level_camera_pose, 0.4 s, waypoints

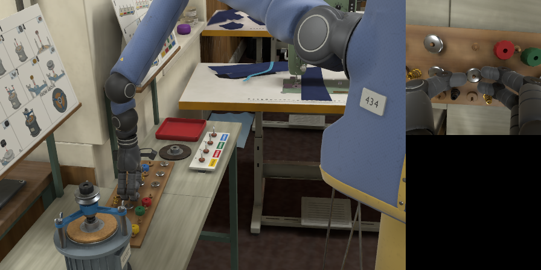R -253 915 1463, 0 100 1, -15 1 -99, 20, tips 0 -22 159, 15 22 160, -15 18 160. Base. Camera 936, -2 44 90, 100 4 0
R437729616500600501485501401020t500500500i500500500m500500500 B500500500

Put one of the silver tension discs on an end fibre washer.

R437726616500600501485501401005t500503498i500497499m500499500
